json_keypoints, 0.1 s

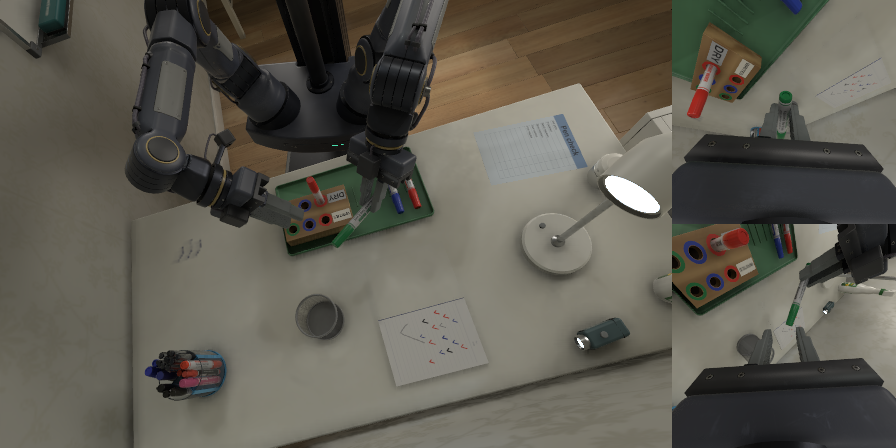R 555 56 223, 9 68 -73, -5 73 68, 34. L 499 190 159, 46 -24 -85, 59 80 9, 15. Base. Camera 776 246 774, -35 -18 -92, -6 98 -17
{"right": {"points": [544.2, -25.7, 310.6, 556.4, 36.2, 205.1, 553.5, 75.7, 241.6]}, "left": {"points": [443.3, 218.8, 261.2, 509.4, 204.2, 160.5, 488.7, 175.7, 157.3]}, "base": [0.0, 0.0, 0.000]}

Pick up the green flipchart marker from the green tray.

{"right": {"points": [565.3, -35.7, 304.3, 574.1, 36.4, 205.1, 578.0, 71.6, 245.6]}, "left": {"points": [471.6, 229.6, 273.1, 531.3, 199.8, 172.9, 517.1, 185.9, 170.6]}}
